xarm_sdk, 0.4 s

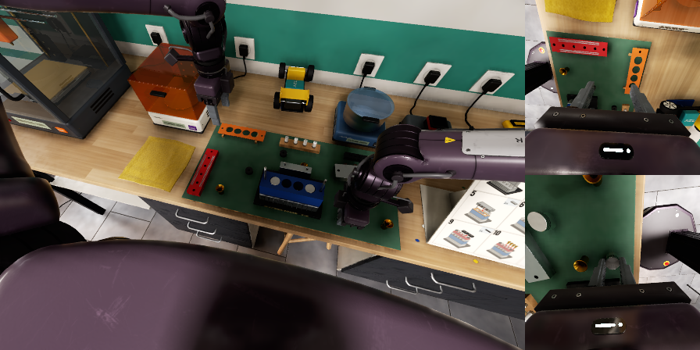R 368 -147 800, 0 0 -100, -100 1 0, 24. L 531 239 946, 0 0 -100, 100 0 0, 66. Base. Camera 122 17 1359, 50 13 -86, 24 -97 0
right.set_servo_cartesian([367.8, -147.1, 800.4, 179.8, 0.1, -90.3])
right.set_gripper_position(186)
left.set_servo_cartesian([531.2, 239.2, 946.0, -180.0, 0.1, 90.2])
left.set_gripper_position(513)
base.move(0.0, 0.0, 0.0)

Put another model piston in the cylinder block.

right.set_servo_cartesian([367.7, -147.3, 852.1, 179.8, 0.1, -90.4])
right.set_gripper_position(109)
left.set_servo_cartesian([531.1, 239.2, 946.0, -180.0, 0.1, 90.2])
base.move(0.0, 0.2, 0.0)
